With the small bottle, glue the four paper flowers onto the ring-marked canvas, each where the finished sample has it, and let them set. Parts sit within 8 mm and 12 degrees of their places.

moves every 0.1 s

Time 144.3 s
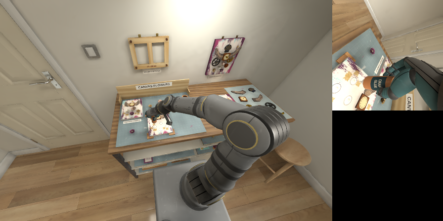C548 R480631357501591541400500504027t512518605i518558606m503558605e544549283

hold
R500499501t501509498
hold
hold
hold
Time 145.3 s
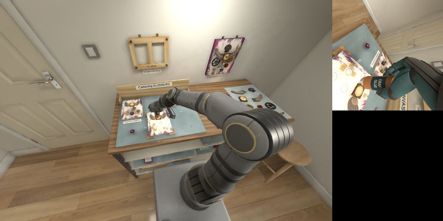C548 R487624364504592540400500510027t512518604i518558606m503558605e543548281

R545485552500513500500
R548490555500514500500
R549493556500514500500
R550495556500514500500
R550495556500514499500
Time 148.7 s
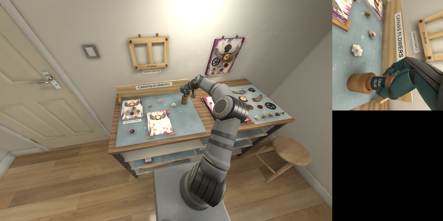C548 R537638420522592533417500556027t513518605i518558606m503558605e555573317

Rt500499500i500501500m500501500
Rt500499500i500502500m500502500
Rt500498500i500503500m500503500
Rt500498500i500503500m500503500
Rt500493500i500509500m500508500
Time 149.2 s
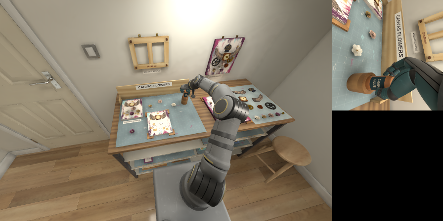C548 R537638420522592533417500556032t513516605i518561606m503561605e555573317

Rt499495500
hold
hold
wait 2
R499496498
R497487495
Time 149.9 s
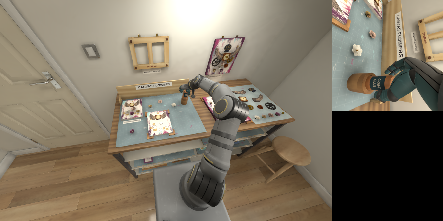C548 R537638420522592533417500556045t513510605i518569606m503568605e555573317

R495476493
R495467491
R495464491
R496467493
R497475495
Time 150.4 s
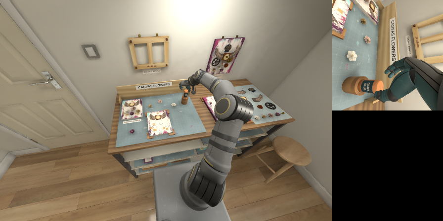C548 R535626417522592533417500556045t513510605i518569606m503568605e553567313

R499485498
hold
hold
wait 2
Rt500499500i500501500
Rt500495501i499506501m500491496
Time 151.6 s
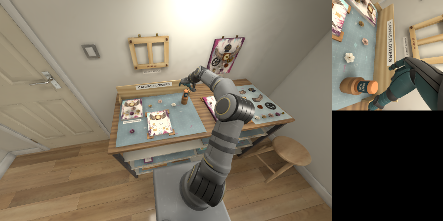C548 R534623417522592533417500556059t513490603i513588604m505537567e553566312

Ri500501500m500499495
Rm500500496
hold
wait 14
R496506499500497500500t500506501i500494501
R490514497500495500500t500511501i500488501
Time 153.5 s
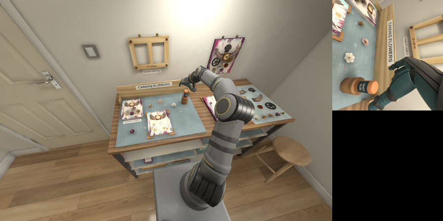C548 R534623417522592533417500556058t513491604i513587604m505537562e553566312

R483527495501491500500t500515501i500485501
R477536493502487500500t500513500i500488500
R473544491502484500500t500505500i500494500
R470547491502483500500t500502500
R470547491501483500500t500506500i500494500m500500499
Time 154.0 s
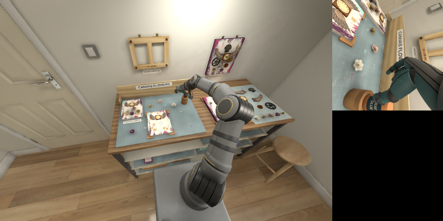C548 R525637414516591538409499541036t513505604i513571605m505537562e556570315

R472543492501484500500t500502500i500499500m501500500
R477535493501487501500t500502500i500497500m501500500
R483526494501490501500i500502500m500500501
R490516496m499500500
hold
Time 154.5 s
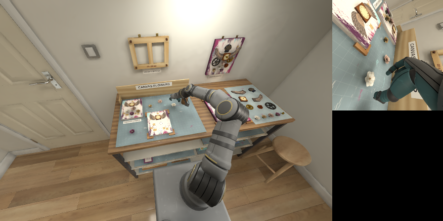C548 R516651411509591542403498524031t513509605i513569605m505536562e559578319

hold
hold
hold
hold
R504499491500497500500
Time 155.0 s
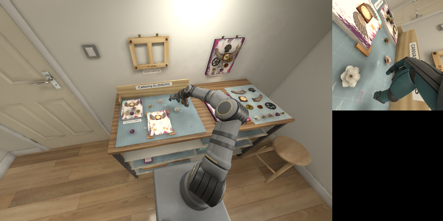C548 R516651411509591542403498524031t513509605i513570605m505537562e559578319

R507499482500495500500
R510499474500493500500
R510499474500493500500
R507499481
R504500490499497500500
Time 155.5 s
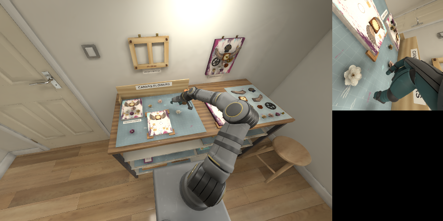C548 R519651403506590542401498516031t513509605i513570605m505537562e565576314

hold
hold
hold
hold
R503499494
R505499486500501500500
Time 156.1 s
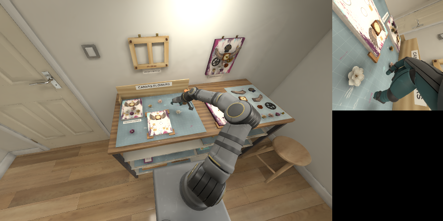C548 R519651402505591542401498515031t513509605i513570605m505537562e565576314

R509499477500502500500
R511500471
R511500473499502500500
R509500477
R505500486
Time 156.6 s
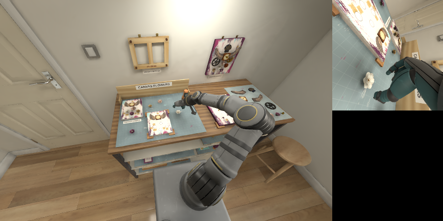C548 R523651393506591541402499518031t513509605i513570605m505537562e569571306

R503500493
hold
hold
hold
R499505501500497500500t500498500i500502500
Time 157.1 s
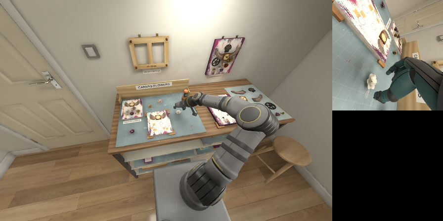C548 R524651391506591541402499518032t513509605i513570605m505537562e570570305

R498510502500494499500
R498517502500490499500
R498521503500489498500
R498522503500491499500
R499520502
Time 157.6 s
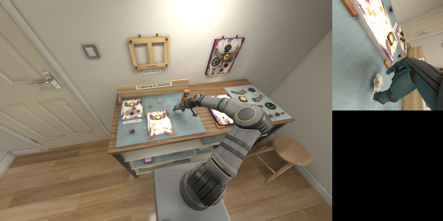C548 R523658392503591541400500506034t513507605i513572605m505537562e572576309

R499514501
R500507501500499500500
hold
R500501500
hold
Rt500503500i500497500
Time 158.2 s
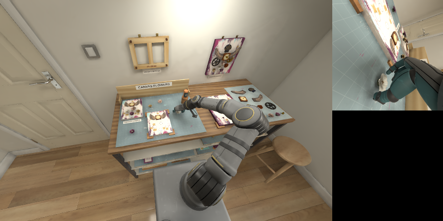C548 R523661392502591541400500505034t513507605i513572605m505537562e572578310

Rt500505500i500495500
Ri500495500
Rt500504500i500495500
Rt500504500i500496500
Rt500500499i500499500
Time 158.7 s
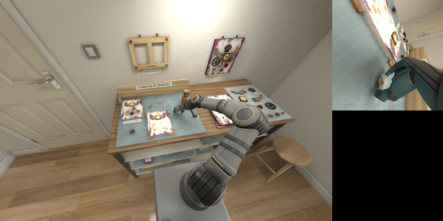C548 R523661392502591541400500505025t513513605i513565605m505537562e572578310

Ri500499500
Rt500501500m500500499
hold
hold
R500495500
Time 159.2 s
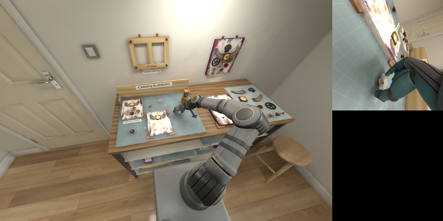C548 R523661392502591541400500505025t513513604i513565605m505537561e572578310

R500490500i500498500
R497480498
R493473495500499500500
R482471486500498500500
R471474477500497500500
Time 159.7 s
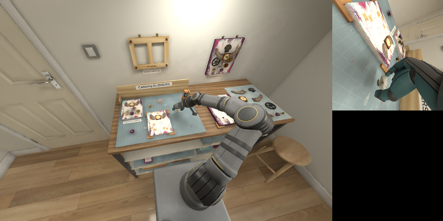C548 R519653389502591541400500504025t513513604i513564605m505537561e571574308

R460482467500496500500
R452488462500495500500t500502500
R448494458500495500500
R447496457500495500500
R446497456500495500500
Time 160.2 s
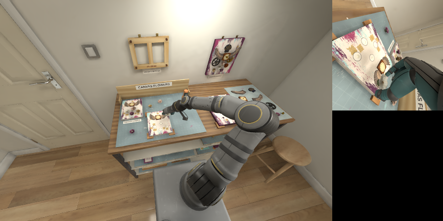C548 R500648374499591542400500498025t513513605i513564605m505536561e565565303

R447499457499495500500
R449502459499495500500
R454506463499495500500
R466511472
R478515482
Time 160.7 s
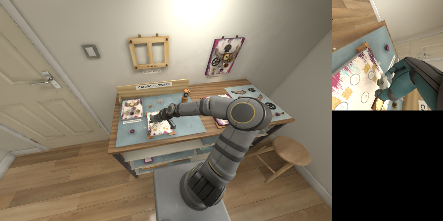C548 R482650359497591541400501491024t513513605i513564605m505536561e557560302

R489513491
hold
hold
hold
hold
R501504501
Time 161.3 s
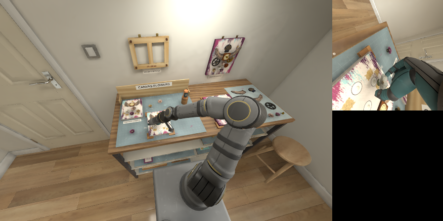C548 R480653358497591541400501491024t513513605i513564605m505536561e556561304

R501508500i500498500
R501510500
R501510500
hold
hold
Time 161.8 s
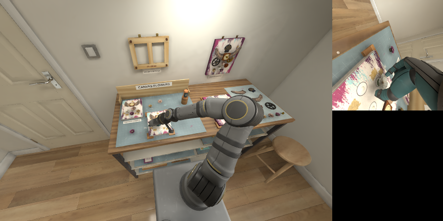C548 R480657357497591541400501491024t513513605i513564605m505536561e556563307

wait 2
Rt500501500i500499500
Rt501500500i500501500
Rt500499500
Rt500498500i500502500
Rt500497500i500502500
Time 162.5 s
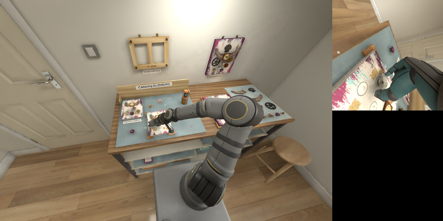C548 R480657358497591541400501491026t513512605i513565605m505536561e556563307

Rt500496500i500503500
Rt500498500i500503500
Rm500500501
hold
Ri500501500
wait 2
R501490501
R501481503
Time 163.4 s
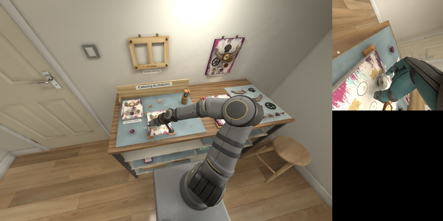C548 R480656358497591541400501491030t513510605i513569605m505536562e556563307

R502474514501501500500
R503474528501503501500t500498500i500502500
R505482544501505501500
R506491554500506501500
R508499561500507500500
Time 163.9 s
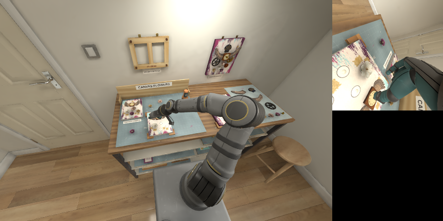C548 R482648369498591542400500495033t513508605i513571605m505536562e554562306

R508503565501508500500
R508505566501509500500
R508506567502509501500
R508506567501508501500
R509506567501508501500
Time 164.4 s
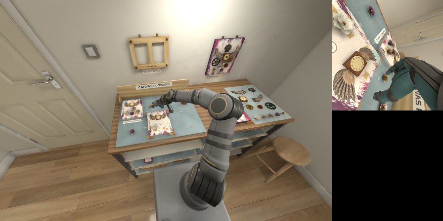C548 R485649395502591542400499506033t513508605i513571605m505536562e549571318

R508506564501508500500
R508506560502508500500
R506505549502507500500
R505503537
R503502522501503500500
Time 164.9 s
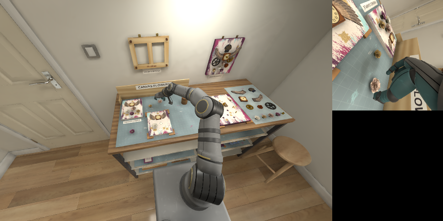C548 R487652417506590543401499516033t513508605i513571605m505536562e542584328

hold
hold
hold
hold
R498504501500504500500
R497509503500507500500
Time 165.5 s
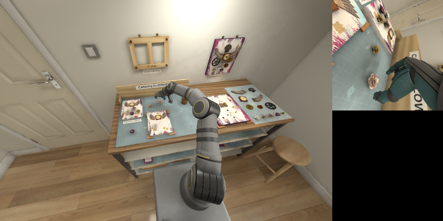C548 R488652420507590543402499518033t513508605i513571605m505536562e540586329

R495515505500510500500
R495518505500511500500
R495520505500509500500
R497519504500506500500
R499514503
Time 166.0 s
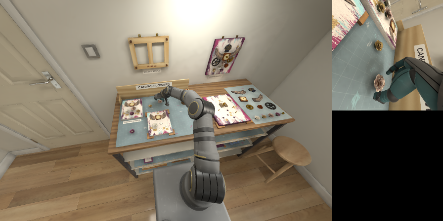C548 R486659422512590542405499530033t513508605i513571605m505536562e536587330

hold
hold
hold
Rt500503500i500497500
Rt500505500i500495500
Rt500505500
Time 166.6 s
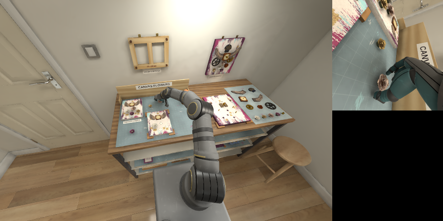C548 R486661422512590542405499531030t513510605i513568605m505536562e535589331

Rt500504500i500495500
Rt500504500i500495500
Rt499500500i500499500
Rt500501500i500499500
Ri500498500m500500499
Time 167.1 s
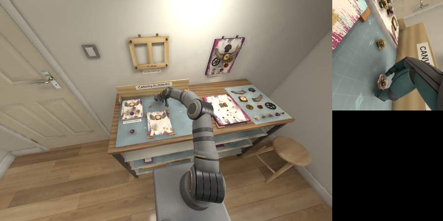C548 R486661422512590542405499531024t513514605i513564606m505536562e535589331

hold
Rt500502500
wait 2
R501495500
R501489499
R501479495
R501472488
R502470474500499500500t500502500i500498500
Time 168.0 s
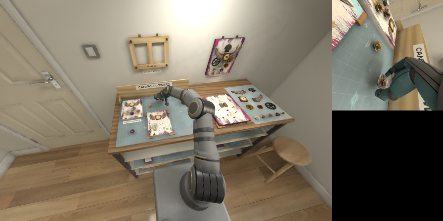C548 R486657421512590542405499531023t513514605i513563606m505536561e536585329

R503475459500498500500
R505482444
R505489435500497499500
R506494430500497499500
R506497428499496500500
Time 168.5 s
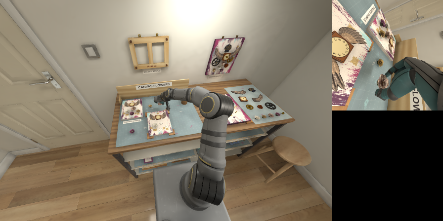C548 R487649403512590543404499528022t513515605i513563606m505536561e543568317

R506498427499496500500
R506499427
R505502430499497500500
R505507437499497500500
R504512453
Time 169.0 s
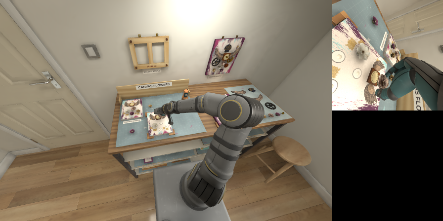C548 R489649372510590543403499524022t513515605i513563606m505536561e550557302

R503515469500498500500
R501512485
R500508493
Rt500501500
hold
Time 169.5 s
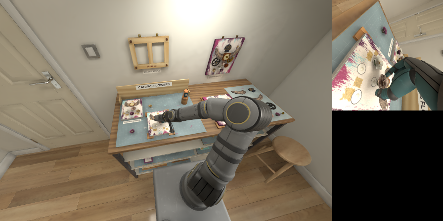C548 R490653364509590543403499522022t513515605i513563606m505536561e553557300

hold
R501504501
R501508501
R501511501
R501510501
R501507501
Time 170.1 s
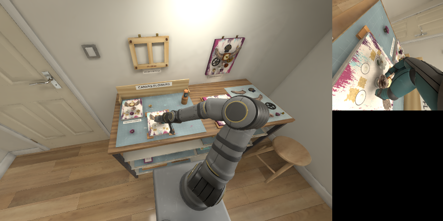C548 R490656364509590543403499522022t513515605i513563606m505536561e553559302

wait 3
Ri500499500
Rt500501500i500499500
Rt500499500i500501500
Ri500501500
Rt500498500i500502500
Rt500497500i500503500
Rt500495500i500505500
Rt500497500i500503500m500500501
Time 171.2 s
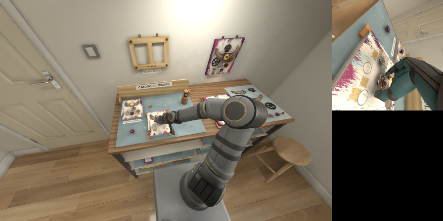C548 R490657365509590543403499522028t513511605i513567606m505536561e553559303

Rt500499500
hold
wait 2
R500488500
R497478499500498500500
R486473495500493500500
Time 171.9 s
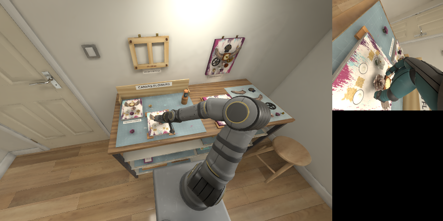C548 R490653364509590543402499521029t513510605i513568606m505536562e553558301

R473475491499488500500t500501500
R460484487499482500500i500499500
R452492484499479500500
R448499483499476500500
R446503482499475501500e486514528
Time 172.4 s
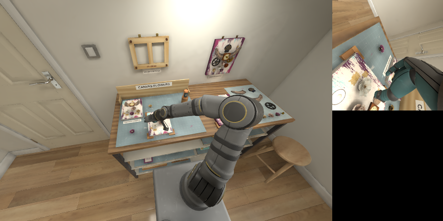C548 R473648359498590543400500496028t513511605i513568606m505536562e551558303

R444505481499475501500e482517530
R444505481499475501500e479518531
R445505482499476500500e477520530
R449505483499477500500e476521528
R458504486499481500500
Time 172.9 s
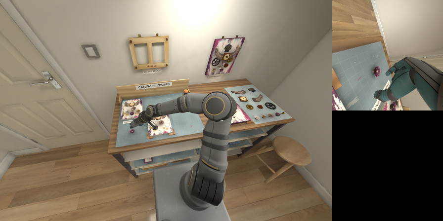C548 R451651351484591538407499463028t513511605i513567606m505536562e542565315

R468503489499485500500
R482501494
R491501497
hold
hold
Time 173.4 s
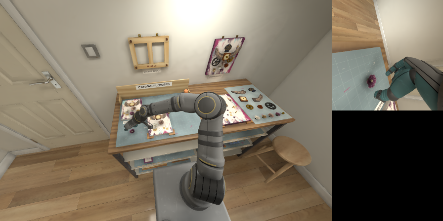C548 R444651349480591536411499454028t513511605i513567606m505536562e537569319

hold
hold
R500501501500503501500
R499503501500506501500
R498506500500509501500
R498508500500511500500
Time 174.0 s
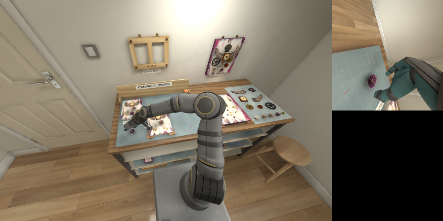C548 R444652349482591537408498460028t513511605i513567606m505536562e537568318

R498509499500513501500
R498510500500514501500
R497511499499513501500
R497512500500512501500
R498514500500509500500
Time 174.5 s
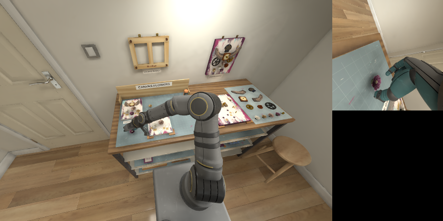C548 R442657349488591539403497476028t513511605i513567606m505536562e531566316

R500515501
R501511501
hold
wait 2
R500500500t500502500i500497500
Rt500504500i500495500
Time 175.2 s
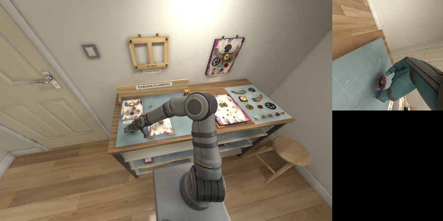C548 R442660349489591540402497479028t513511605i513567606m505536562e528566316

Rt500504500i500495500
Rt500505500i500494500
Rt500505500
Rt500505500
Rt500502499i500497499
